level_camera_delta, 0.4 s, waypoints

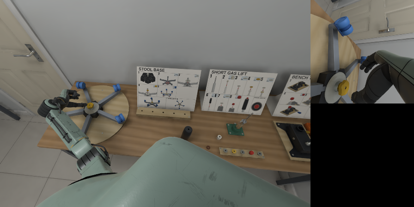R -484 716 538, 45 74 49, -73 0 68, 75, tips 20 9 149, 31 103 150, 9 103 150, -13 48 80. Base. Head -61 54. Camera 1625, 0 81 58, 100 0 0

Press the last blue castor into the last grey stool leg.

R478490482500499500501t500500500m500500500r500500500 B500500500 E502500
